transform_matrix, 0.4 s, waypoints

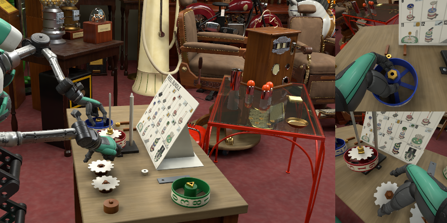R 466 -300 67, -10 49 -87, 96 27 4, 96, tips 16 -10 124, 23 99 126, 6 104 125, -10 40 66, -22 39 59. L 503 97 39, 21 -41 -88, -90 -44 -1, 34, tips 15 -23 124, 24 -72 125, 6 -72 125, -10 -40 59, -21 -40 54. Base. Camera 308 -1595 736, 28 89 -35, 96 -28 5
right matrix: -0.254 0.962 -0.099 0.466 0.829 0.269 0.491 -0.300 0.499 0.042 -0.866 0.067; gripper: 0.096; thumb: 0.016 -0.010 0.124; index: 0.023 0.099 0.126; middle: 0.006 0.104 0.125; ring: -0.010 0.040 0.066; little: -0.022 0.039 0.059
left matrix: 0.381 -0.900 0.214 0.503 -0.798 -0.437 -0.415 0.097 0.466 -0.013 -0.884 0.039; gripper: 0.034; thumb: 0.015 -0.023 0.124; index: 0.024 -0.072 0.125; middle: 0.006 -0.072 0.125; ring: -0.010 -0.040 0.059; little: -0.021 -0.040 0.054
base: 0.000 0.000 0.000

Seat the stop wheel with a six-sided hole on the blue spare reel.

right thumb: 0.015 -0.010 0.124; index: 0.023 0.104 0.125; ring: -0.010 0.040 0.065
left matrix: 0.380 -0.900 0.215 0.502 -0.798 -0.437 -0.415 0.088 0.467 -0.014 -0.884 0.085; gripper: 0.019; thumb: 0.017 -0.047 0.117; index: 0.022 -0.059 0.122; middle: 0.006 -0.059 0.121; ring: -0.011 -0.042 0.056; little: -0.021 -0.042 0.051
